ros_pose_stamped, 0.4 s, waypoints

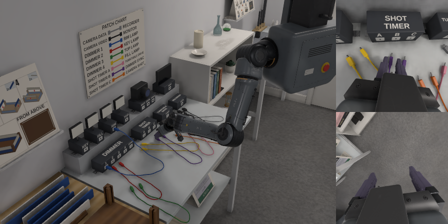R 449 -490 176, 0 0 -100, 0 -100 0, 94. L 420 497 37, 62 18 -76, 27 -96 0, 24. Base. Camera -1008 1194 1126, 76 -40 -51, -47 -88 0
right_pose: {position: {x: 0.4486, y: -0.4898, z: 0.1760}, orientation: {x: 1.000, y: 0.000, z: 0.000, w: 0.000}}
right_gripper: {position: 0.0940}
left_pose: {position: {x: 0.4199, y: 0.4971, z: 0.0366}, orientation: {x: -0.930, y: -0.128, z: -0.340, w: 0.048}}
left_gripper: {position: 0.0238}
base: {forward: 0.0000, left: 0.0000, turn_left: 0.000}

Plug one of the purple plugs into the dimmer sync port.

right_pose: {position: {x: 0.4484, y: -0.4895, z: 0.1759}, orientation: {x: 1.000, y: 0.000, z: 0.000, w: 0.000}}
left_pose: {position: {x: 0.4214, y: 0.4980, z: 0.0204}, orientation: {x: -0.930, y: -0.130, z: -0.339, w: 0.048}}
base: {forward: 0.0002, left: 0.0001, turn_left: 0.000}
